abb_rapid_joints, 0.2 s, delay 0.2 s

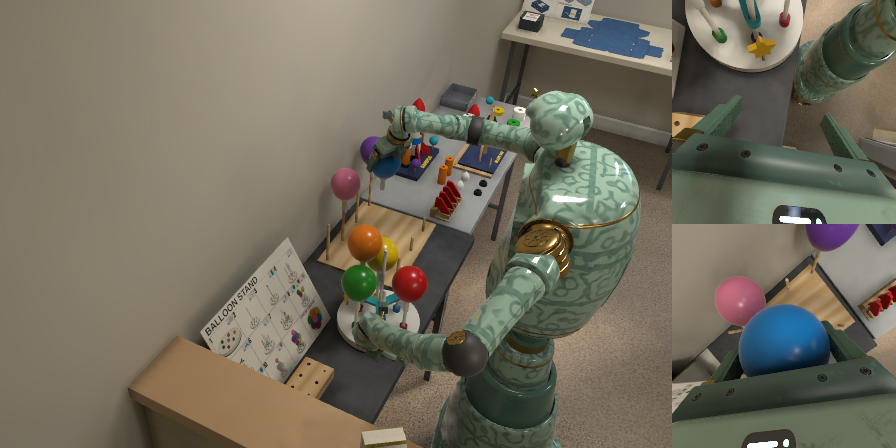R joints 69 38 -54 100 105 -141 134, 541 -265 349, 31 -21 -93, -58 -81 -1, 96. L joints 65 70 -94 101 124 -64 -67, 363 304 142, -9 -48 -87, -98 18 0, 110. Torso joints 411. Base. Camera 161 1460 1497, 23 -75 -62, -95 -32 4
T_ROB_R: MoveAbsJ [69.5,38.1,-53.7,99.7,104.7,-141.3,134.0], vmax, fine, tool0;
T_ROB_R: g_MoveTo 95.7;
T_ROB_L: MoveAbsJ [65.2,70.2,-93.7,100.6,124.3,-63.6,-66.7], vmax, fine, tool0;
T_ROB_L: g_MoveTo 109.9;
Set_torso [411.2];
Set_base [0.0,0.0,0.0];

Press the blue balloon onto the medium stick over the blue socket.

T_ROB_R: MoveAbsJ [80.5,37.3,-70.2,114.9,114.8,-137.2,145.9], vmax, fine, tool0;
T_ROB_R: g_MoveTo 83.7;
T_ROB_L: MoveAbsJ [65.4,70.3,-93.6,100.8,124.3,-63.7,-66.4], vmax, fine, tool0;
Set_torso [409.9];
Set_base [-0.2,0.0,0.0];
